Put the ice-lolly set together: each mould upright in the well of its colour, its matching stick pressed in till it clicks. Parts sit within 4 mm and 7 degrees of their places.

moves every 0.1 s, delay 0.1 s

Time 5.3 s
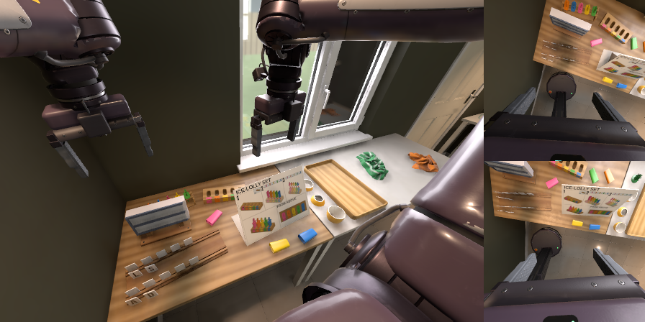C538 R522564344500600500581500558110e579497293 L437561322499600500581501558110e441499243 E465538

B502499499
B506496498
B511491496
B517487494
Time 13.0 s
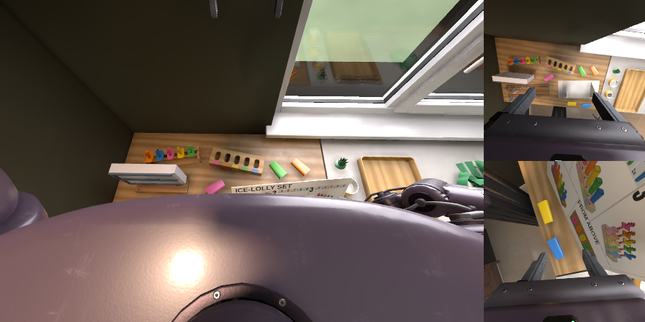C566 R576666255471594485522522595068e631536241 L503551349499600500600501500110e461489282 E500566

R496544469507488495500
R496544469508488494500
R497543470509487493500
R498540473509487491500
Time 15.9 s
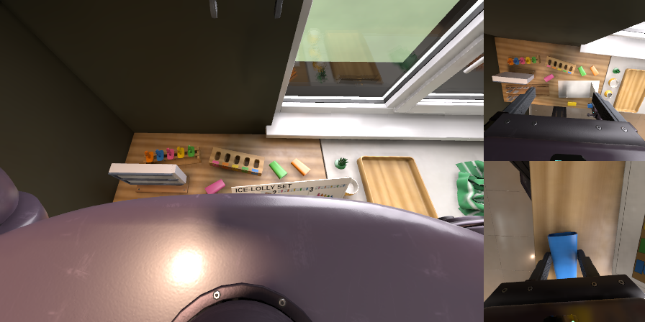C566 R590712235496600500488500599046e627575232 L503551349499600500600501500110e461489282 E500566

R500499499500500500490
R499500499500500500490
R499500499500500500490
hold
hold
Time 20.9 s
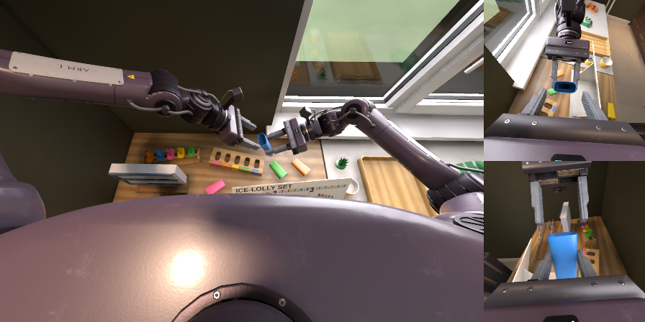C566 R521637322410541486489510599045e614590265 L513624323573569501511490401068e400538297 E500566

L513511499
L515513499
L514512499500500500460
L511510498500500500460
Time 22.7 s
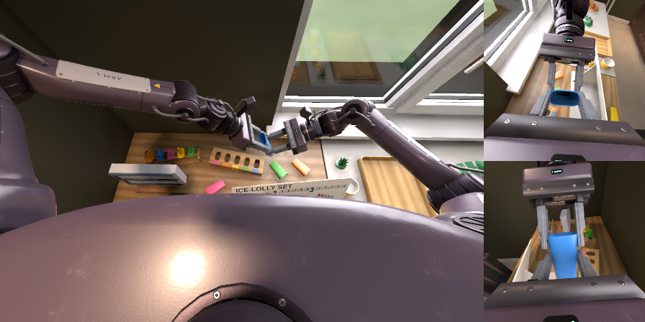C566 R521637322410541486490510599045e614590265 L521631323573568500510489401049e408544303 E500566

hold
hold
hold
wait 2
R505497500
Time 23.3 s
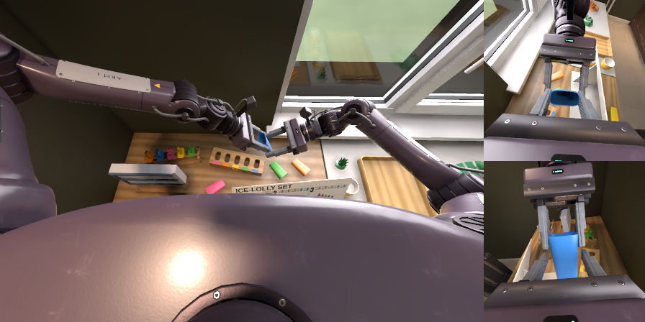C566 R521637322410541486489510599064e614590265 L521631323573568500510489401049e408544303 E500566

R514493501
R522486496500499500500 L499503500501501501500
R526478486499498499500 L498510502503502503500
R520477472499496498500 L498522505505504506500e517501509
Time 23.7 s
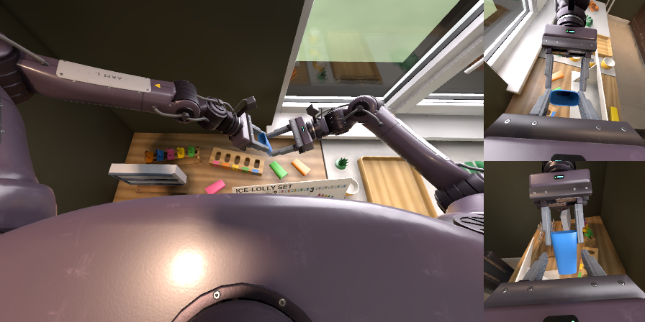C566 R527634322410541486489510599064e617587263 L521632323573569500510490401049e408544303 E500566

R509482457499495497500 L498535508506506509500
R501491448499495497500 L497544511506508511500
R497499445500496496500 L497548512505509512500e532522512
R495506446501496495500 L498548512504510513500
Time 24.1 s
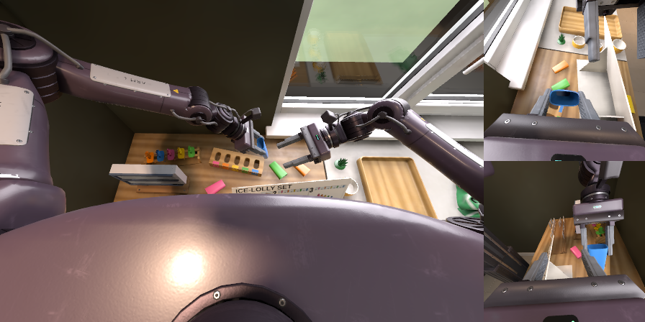C566 R532628306413545479483513598064e625577253 L521647327564577499501498400049e418548308 E500566

R495512447501497494500 L498548510503510513500
R496518448501497494500 L498547508502509513500e539526505
R496523450501497493500 L498546505502509512500e536532501
R496526452502498492500 L498540502501507510500e529530497
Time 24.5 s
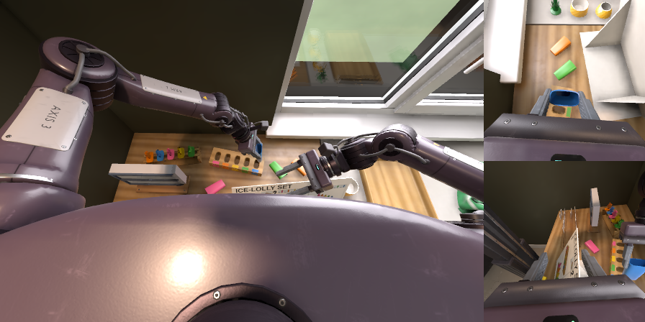C566 R530632283418552476480513597064e630565244 L520668332547588494486501401049e434558312 E500566

R497529454502499490500 L498529500500505506500
R497533456503500489500 L498516499500503503500
R498535458503500488500 L498506499
R499537461504500486500
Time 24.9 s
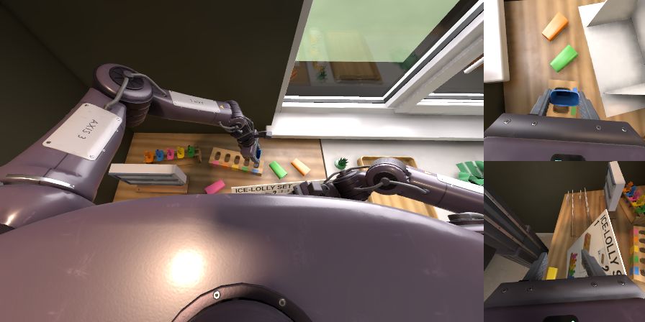C566 R529645263427564476480513597064e631561240 L520681333537592491478499403049e443567311 E500566

R500538463505501484500
R501537467505503482500
R503535472505504482500
R503531477505504482500
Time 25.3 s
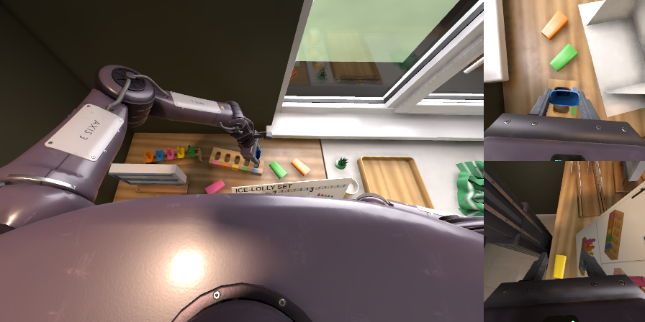C566 R529662247443580482484511598064e629568236 L520682333537592491478500403049e444567311 E500566

R503527480505504482500
R503522484505504482500
R504519487504505482500
R504515491504505482500 L499499499
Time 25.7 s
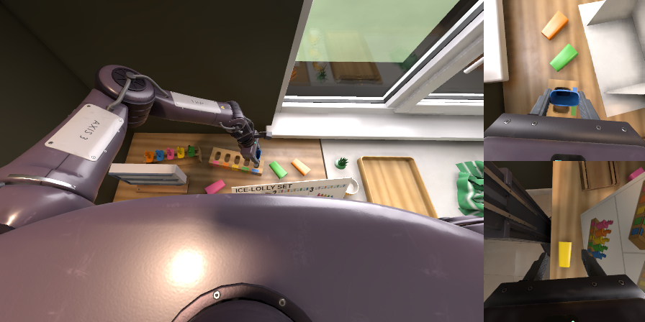C566 R531674239466594491493506600064e625578230 L520682333537592491478500403049e444567311 E500566

R504511494505505483500
R503507495504505485500
R502503497503504488500
R502500498502502493500
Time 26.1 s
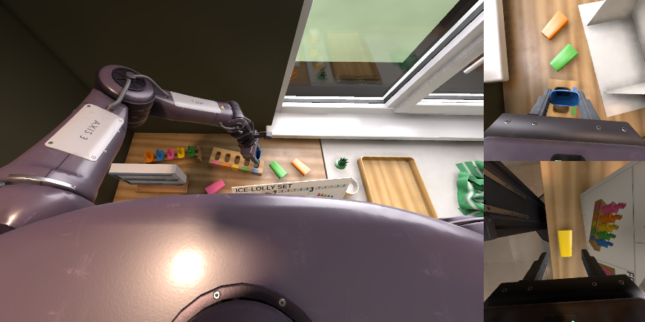C566 R533679236489599499502502600064e620588225 L520682333537592491478500403049e444567311 E500566

R502500499501501497500
hold
hold
R498499499
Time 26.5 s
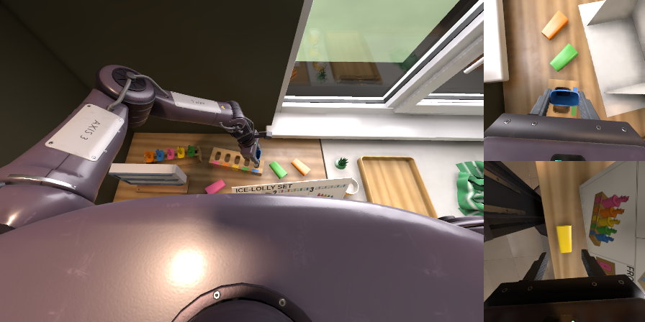C566 R534680236496600500504500600064e618591227 L520682333537592491478500403049e444567311 E500566

hold
hold
R497499498 L498499499
hold
R498499498
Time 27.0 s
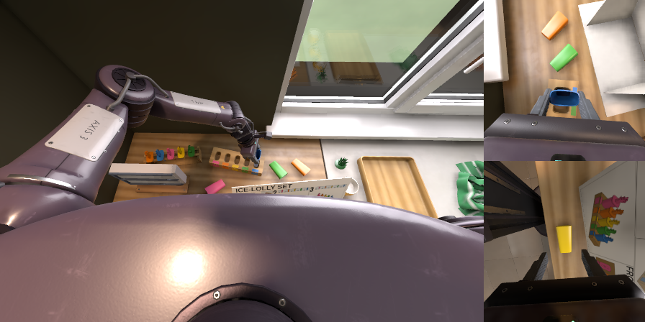C566 R533680236496600500504500600064e617592227 L520682333537592491478500403049e444567311 E500566

hold
hold
hold
L500501499
L501503499
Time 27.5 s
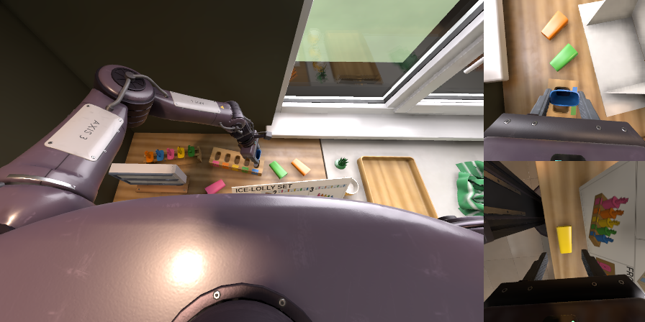C566 R533679236496600500504500600064e617592228 L520682333537592491478500403049e444567311 E500566

L502505499501500500500e504508498
L501505500e501510497
L499505499e500509497
L498505499
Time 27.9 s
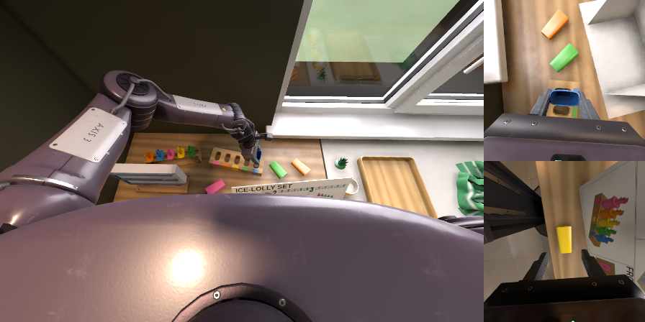C566 R533680236496600500504500600064e617592228 L521684333537593492478500403049e444570310 E500566

L499504500
L499504499
L499503499
L499501499
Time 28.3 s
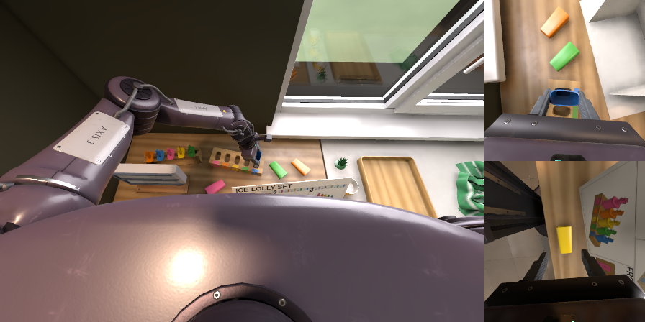C566 R533680236496600500504500600064e617592228 L521686333537593492478500403049e445572309 E500566

L499500499
hold
hold
L499506499
L499512499
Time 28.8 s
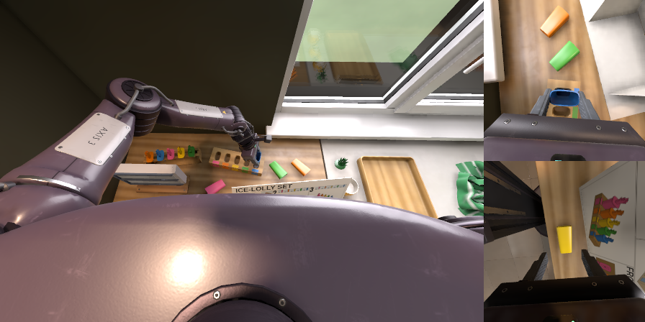C566 R533680236496600500504500600064e617592228 L521687333537593492478500403049e445573309 E500566

L499515498
L499513499
L499510499
L499505499
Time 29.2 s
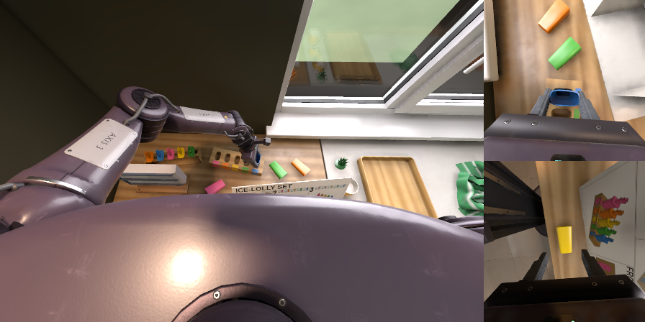C566 R533680236496600500504500600064e617592228 L521693333537593492478500403049e448577308 E500566

L499502499
hold
hold
hold
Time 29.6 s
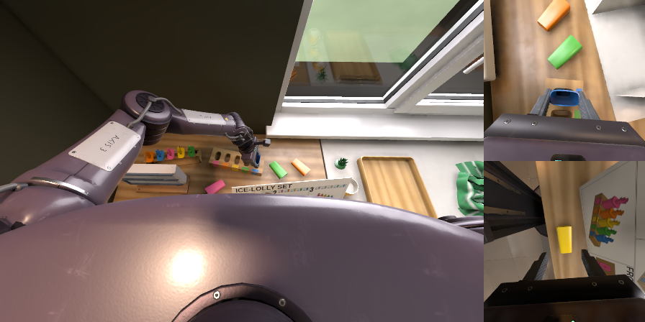C566 R533680236496600500504500600064e617592228 L521694333537593492478500403049e449578307 E500566

R498497499500500500503 L499499499500500500519
R497498498500501500500
R496513498500503501500
R496530498500503501500 L499497499
R499537498 L497488499
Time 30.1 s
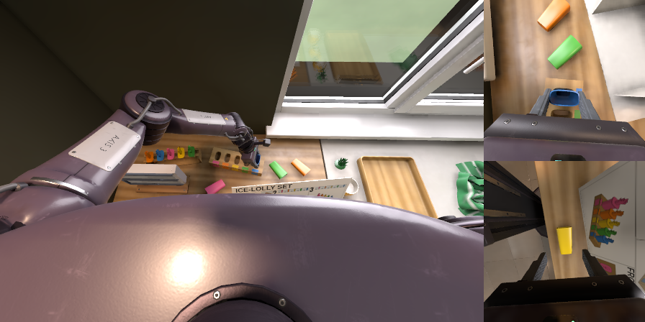C566 R532682236495600500506500600067e616593226 L520694333537593491478500403057e449578307 E500566

R502536499500499500500 L495477500
R503529499500498499500 L494464501501499501500
R502519500 L495454500501499502500e483467510
R501509500 L499449499e487464509
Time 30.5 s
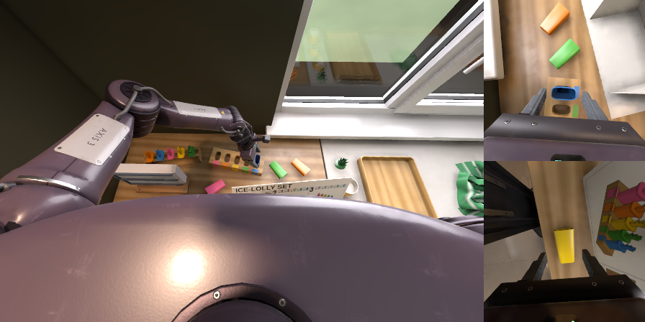C566 R533697236495600500506500600067e612597223 L519685334537593493478501402068e443572310 E500566

R500502499500499500500 L504451498500500501500e491469506
L505461498499500499500e492477503
L504473498498501498500
L501486498
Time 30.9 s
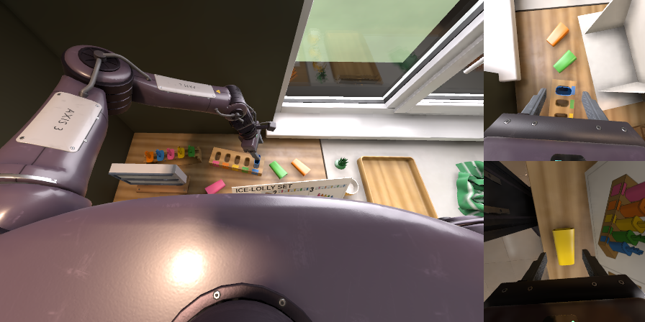C566 R534699236496600500505500600067e612598223 L520665334536593493479501402068e438558313 E500566

hold
hold
hold
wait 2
R500500499
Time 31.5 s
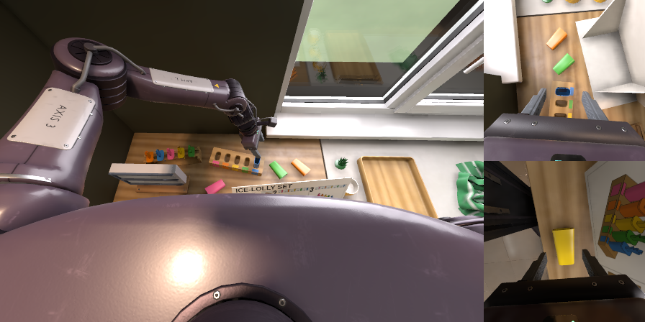C566 R534699236496600500504500600067e612598223 L521662333536593492478500402068e437556313 E500566

hold
hold
hold
R499509499
R499518499
